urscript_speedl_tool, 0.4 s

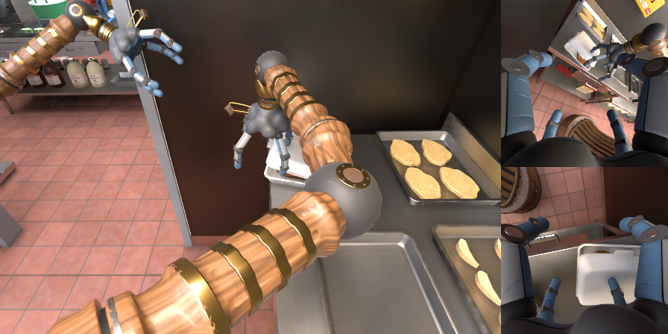R 30 570 713, -6 99 10, 83 0 56, 170, tips 0 -95 179, 94 0 179, 0 94 179, -94 0 179. L -270 373 880, 82 54 -19, 53 -84 -12, 160, tips 0 89 179, 89 0 179, 0 -90 179, -90 0 179. Camera 1606, -1 66 75, 100 2 0

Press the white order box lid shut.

speedl(in_tool([0.013, -0.019, 0.094, 0.01, -0.02, 0.00]), a=5) # right
rq_move(33) # right
set_thumb([0.000, 0.000, 0.000]) # right
set_index([0.000, 0.000, 0.000]) # right
set_middle([0.000, 0.000, 0.000]) # right
set_ring([0.000, 0.000, 0.000]) # right
speedl(in_tool([0.000, 0.000, 0.000, 0.00, 0.00, 0.00]), a=5) # left
rq_move(46) # left
set_thumb([0.000, 0.000, 0.000]) # left
set_index([0.000, 0.000, 0.000]) # left
set_middle([0.000, 0.000, 0.000]) # left
set_ring([0.000, 0.000, 0.000]) # left
